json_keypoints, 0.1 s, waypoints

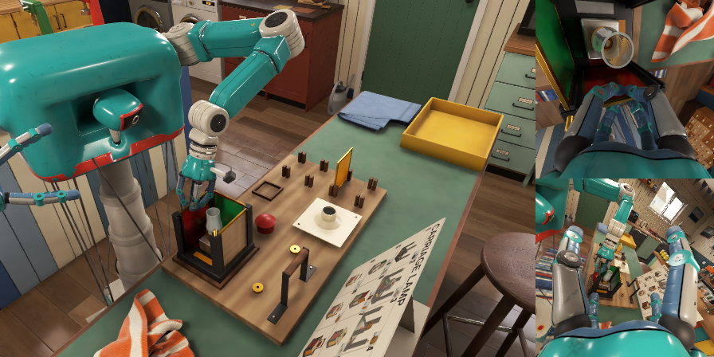R 416 -215 1273, -4 100 -7, 97 2 -26, 126, tips 0 -73 123, 72 0 123, 0 72 123, -72 0 123. L 389 39 1027, 7 -36 -93, 84 -48 25, 5, tips 0 8 123, 9 0 123, 0 -10 123, -9 0 123. Camera 1014 -299 1628, -59 54 -60, 67 74 2
{"right": {"points": [420.7, -334.5, 1281.9, 345.4, -216.5, 1292.5, 486.4, -213.4, 1254.4], "thumb": [0.0, -72.6, 123.2], "index": [72.4, 0.0, 123.3], "middle": [0.0, 72.4, 123.3], "ring": [-72.4, 0.0, 123.3]}, "left": {"points": [379.8, 82.2, 1138.6, 398.9, 33.5, 1029.8, 378.2, 45.3, 1023.7], "thumb": [0.0, 8.5, 122.7], "index": [8.7, 0.0, 123.1], "middle": [0.0, -9.5, 123.1], "ring": [-9.4, 0.0, 122.8]}}

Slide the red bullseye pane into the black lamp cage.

{"right": {"points": [421.6, -335.2, 1281.5, 346.2, -217.1, 1292.3, 487.2, -214.0, 1254.0]}, "left": {"points": [380.0, 83.0, 1144.2, 400.7, 33.5, 1036.0, 377.0, 46.9, 1029.0], "thumb": [0.0, 11.5, 122.7], "index": [10.7, 0.0, 123.0], "middle": [0.0, -11.5, 123.1], "ring": [-11.4, 0.0, 122.8]}}
